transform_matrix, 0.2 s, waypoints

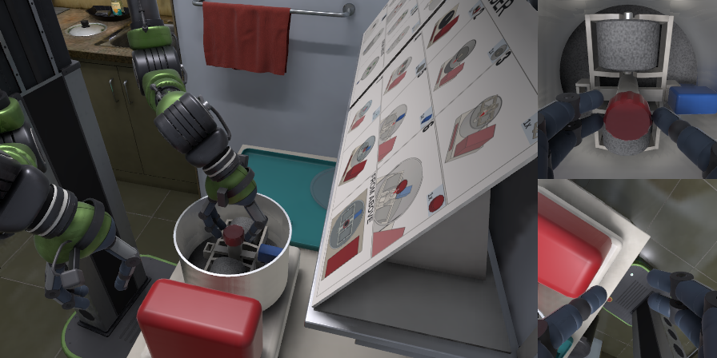R 386 -367 1082, 0 0 -100, -71 -71 0, 35, tips 0 -27 145, 12 25 146, -12 25 146. L 483 -137 1009, -1 0 -100, 100 5 -1, 43, tips 0 31 145, 12 -29 146, -12 -28 146. Base. Camera 729 -591 1556, -28 72 -63, 93 36 0
right matrix: 0.708 -0.706 0.003 0.386 -0.706 -0.708 -0.002 -0.367 0.003 -0.001 -1.000 1.082; gripper: 0.035; thumb: 0.000 -0.027 0.145; index: 0.012 0.025 0.146; middle: -0.012 0.025 0.146
left matrix: -0.055 0.998 -0.012 0.483 0.998 0.055 0.000 -0.137 0.001 -0.012 -1.000 1.009; gripper: 0.043; thumb: 0.000 0.031 0.145; index: 0.012 -0.029 0.146; middle: -0.012 -0.028 0.146
base: 0.000 0.000 0.000

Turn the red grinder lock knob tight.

right matrix: 0.708 -0.706 0.002 0.386 -0.706 -0.708 -0.002 -0.368 0.003 -0.001 -1.000 1.082; thumb: 0.000 -0.026 0.145
left matrix: -0.418 0.909 0.000 0.485 0.909 0.418 0.000 -0.139 0.000 0.000 -1.000 1.010; gripper: 0.045; thumb: 0.000 0.032 0.145; index: 0.012 -0.030 0.146; middle: -0.012 -0.030 0.146
